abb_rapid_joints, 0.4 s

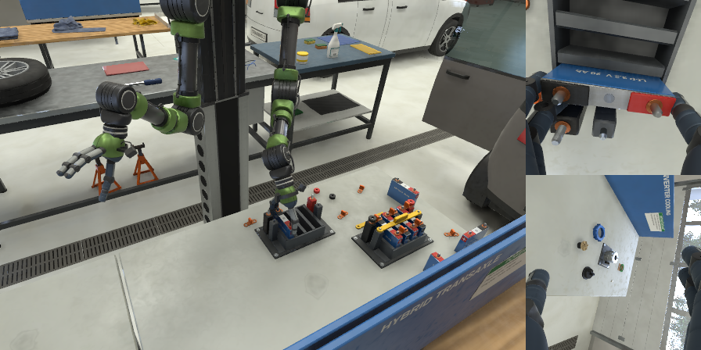R joints 61 5 126 0 -109 -1, 337 -673 388, 44 -76 -47, 24 -41 88, 126, tips 0 -75 146, 12 74 147, -12 74 147. L joints -45 21 63 -29 -53 -130, 510 -146 94, 0 -1 -100, 99 -11 0, 106, tips 0 62 147, 12 -69 147, -12 -53 149. Torso joints 841. Base. Camera 1108 -736 911, -62 51 -60, 62 79 3
T_ROB_R: MoveAbsJ [60.6,4.7,125.9,0.1,-108.7,-0.7], vmax, fine, tool0;
T_ROB_R: g_MoveTo 126.1;
T_ROB_R: Set_thumb [0.0,-74.9,145.6];
T_ROB_R: Set_index [11.5,73.7,146.7];
T_ROB_R: Set_middle [-11.5,73.7,146.7];
T_ROB_L: MoveAbsJ [-44.7,20.7,62.6,-29.3,-53.3,-129.8], vmax, fine, tool0;
T_ROB_L: g_MoveTo 106.2;
T_ROB_L: Set_thumb [0.0,62.4,146.8];
T_ROB_L: Set_index [11.5,-69.0,146.5];
T_ROB_L: Set_middle [-11.5,-52.8,149.4];
Set_torso [841.4];
Set_base [0.0,0.0,0.0];

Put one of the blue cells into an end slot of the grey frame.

T_ROB_R: MoveAbsJ [60.6,4.7,125.9,0.1,-108.6,-0.7], vmax, fine, tool0;
T_ROB_R: Set_index [11.5,73.6,146.8];
T_ROB_R: Set_middle [-11.5,73.6,146.8];
T_ROB_L: MoveAbsJ [-44.7,20.8,62.6,-29.6,-53.7,-129.3], vmax, fine, tool0;
T_ROB_L: g_MoveTo 108.1;
T_ROB_L: Set_thumb [0.0,63.4,146.8];
T_ROB_L: Set_index [11.5,-70.1,146.4];
T_ROB_L: Set_middle [-11.5,-54.8,149.4];
